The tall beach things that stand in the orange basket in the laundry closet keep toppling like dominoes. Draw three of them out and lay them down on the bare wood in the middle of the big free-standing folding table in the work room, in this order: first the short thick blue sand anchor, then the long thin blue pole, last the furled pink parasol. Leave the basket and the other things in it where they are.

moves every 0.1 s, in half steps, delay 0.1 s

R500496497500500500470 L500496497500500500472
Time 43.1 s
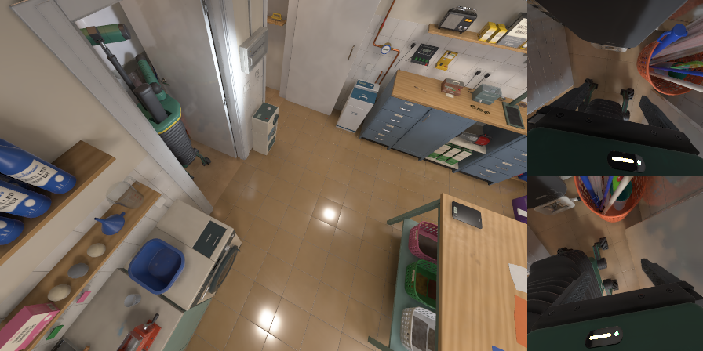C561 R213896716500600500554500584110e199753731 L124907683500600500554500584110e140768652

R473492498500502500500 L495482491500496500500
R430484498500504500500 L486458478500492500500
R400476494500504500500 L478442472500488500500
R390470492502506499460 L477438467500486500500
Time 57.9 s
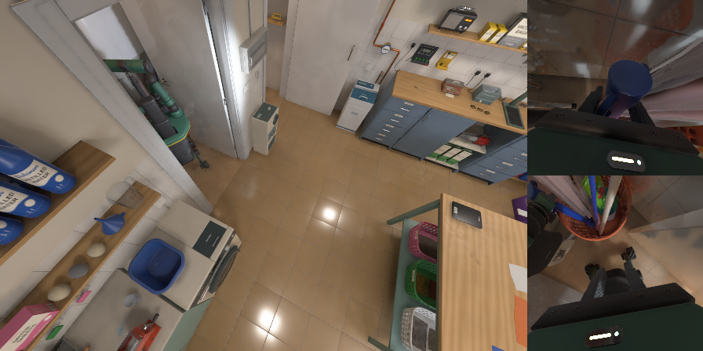C561 R187914725500600500591500542040e220782694 L103990763468586540562487577053e142871689

L512508496498502501497
hold
L502500496498500501497
hold
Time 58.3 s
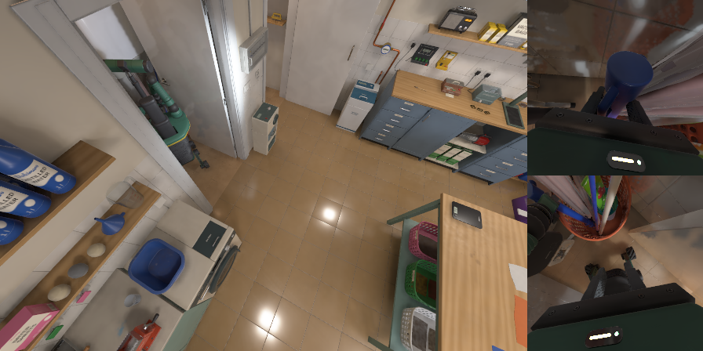C561 R187914726500600500591500542040e220782694 L105992763468586540563487577047e144872689

L499498496500500500497
hold
L498498494498500501497
hold
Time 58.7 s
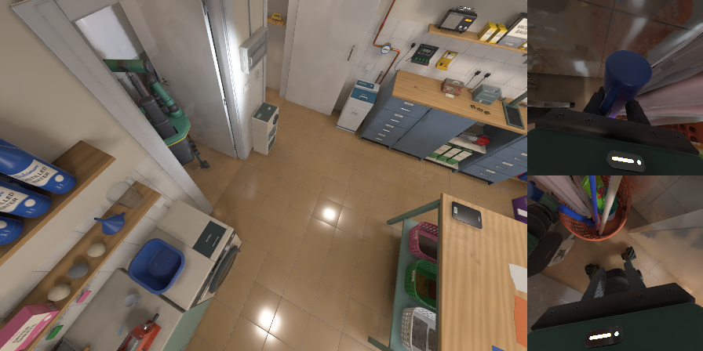C561 R187914726500600500591500542040e220782694 L105992763469586541563486577043e144872689

L498498494497500500497
hold
hold
hold
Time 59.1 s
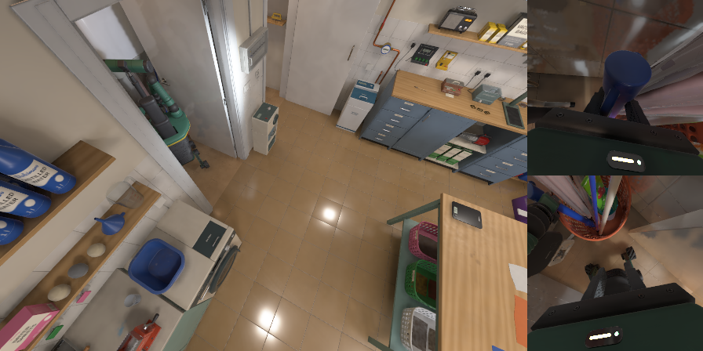C561 R187914726500600500591500542040e220782694 L105992763469586540562487577041e143873689

L495484494500500500490
L494468492500500500490
L489442493498500501490
L491424495
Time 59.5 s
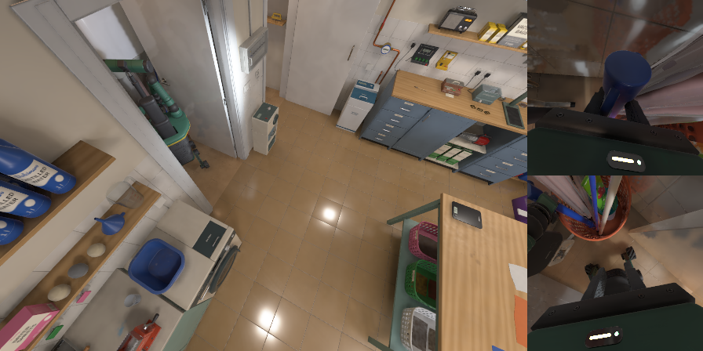C561 R187914726500600500591500542040e220782694 L105990763469586540562486577041e144869690

L492404496
L494392495e504396505
L498384494e495392496
L502384496e483396485
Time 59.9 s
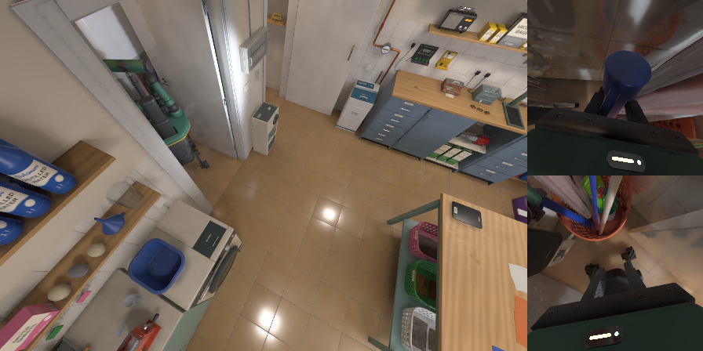C561 R187914726500600500591500542040e220782694 L103972762469586540563487577041e146851692

L503384498e475400474
L505386496e467406464
L505384496e469412460
L505384496e470418455
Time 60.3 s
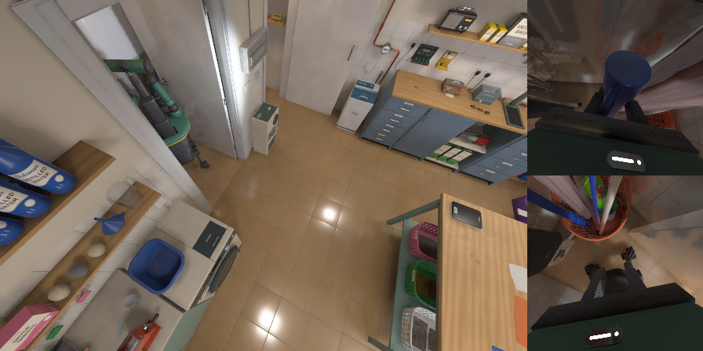C561 R187914726500600500591500542040e220782694 L103950761468586540563488577041e142830688

L505384496e473424452
L505384496e478432452
L505384496e481438452
L505386496e486444453
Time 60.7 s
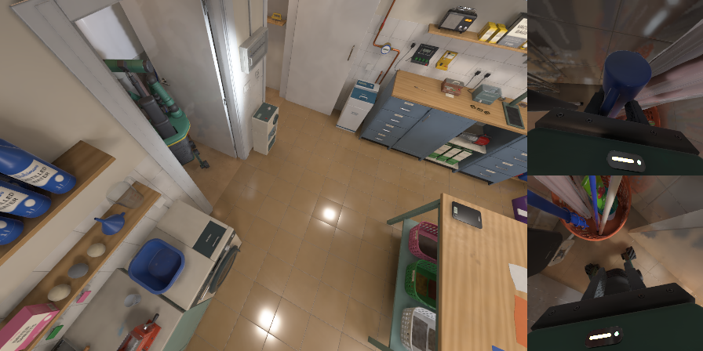C561 R187914726500600500591500542040e220782694 L104927761468586540563488577041e138814678

L506384495e493444452
L510388487e501446452
L523398467e513438445
L534412446e525434438
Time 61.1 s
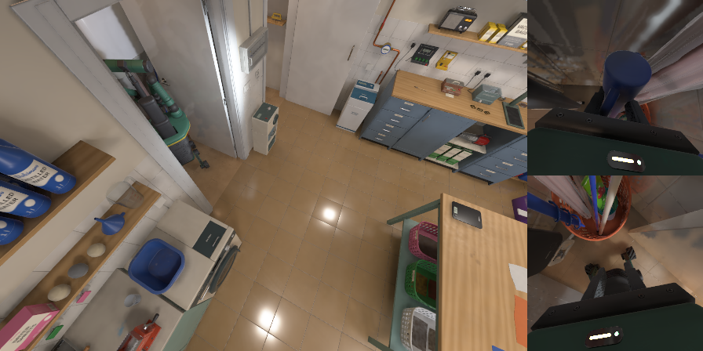C561 R187914726500600500591500542040e220782694 L105905759469586540563487577041e136802668

L542428427e534432433
L546446422e538440435
L531468446500498500500e525464458
Le509488485
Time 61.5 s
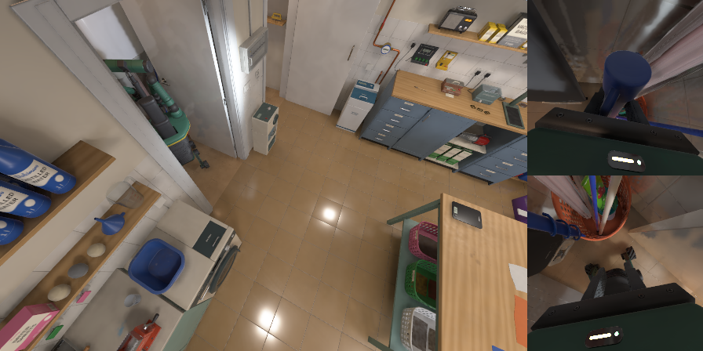C561 R187914725500600500591500542040e220782694 L113891747468586540563487577041e143788655

L502496496
hold
hold
hold
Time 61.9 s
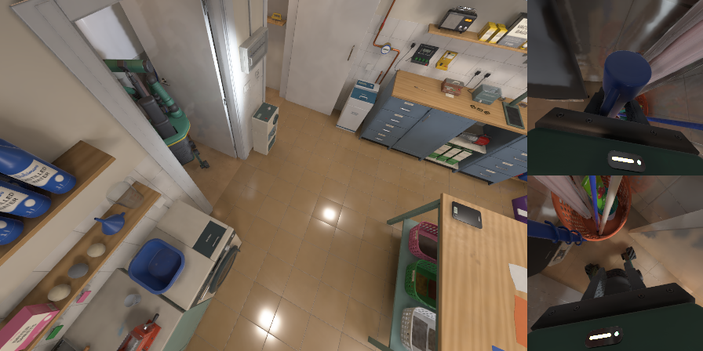C561 R187914726500600500591500542040e220782694 L114890744468586540562487577041e145786653

hold
L502494499
hold
L502494499
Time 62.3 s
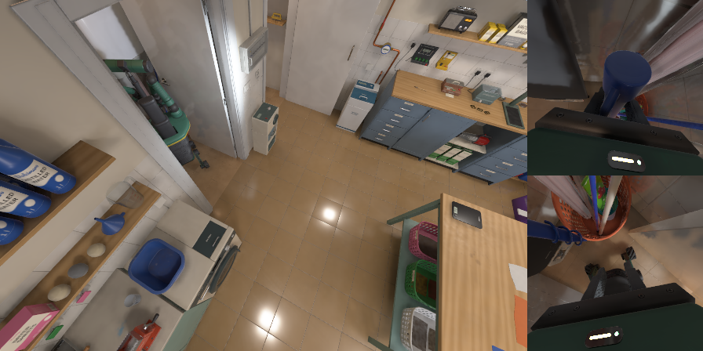C561 R187914726500600500591500542040e220782694 L115889744468586540562487577041e145786653

hold
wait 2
B495499508
B486496522
B475493537
